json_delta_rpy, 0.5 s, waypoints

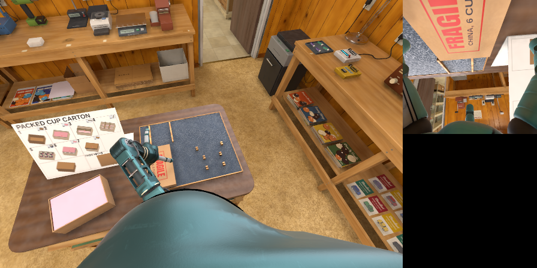R 538 132 107, 54 4 -84, 45 83 33, 148, tips 0 -105 139, 91 53 139, -90 52 140. Base. Camera 99 -16 861, 54 -12 -83, -23 -97 0

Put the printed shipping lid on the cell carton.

{"arm": {"position": {"x": -2.9, "y": -13.1, "z": -11.3}, "rotation": {"roll": -4.2, "pitch": 1.1, "yaw": 2.2}, "thumb": {"thumb_x": 0.0, "thumb_y": 0.3, "thumb_z": -0.4}, "index": {"index_x": -0.2, "index_y": 0.3, "index_z": 0.1}, "middle": {"middle_x": -1.0, "middle_y": 0.2, "middle_z": -0.8}}}
